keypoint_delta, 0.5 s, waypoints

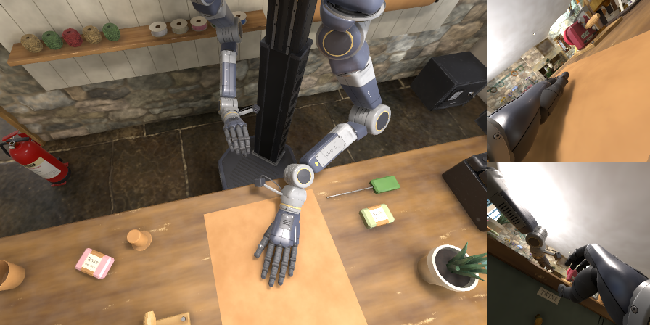R 3 694 426, 21 36 -91, 8 -93 -35, 42, tips 15 18 124, 21 75 125, 4 76 125, -12 76 122, -28 78 110. L 81 751 118, -13 88 -45, 25 47 85, 28, tips 55 -104 74, 27 -141 100, 4 -153 102, -18 -145 98, -39 -119 90. Camera 1608, 0 87 48, 100 0 0

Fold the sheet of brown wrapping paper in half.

R502508502500499497500490497t500500500i500499500m500500500r500500500l500500500 L499499501502503503499498496t500500500i500497496m501501500r500500500l499496495
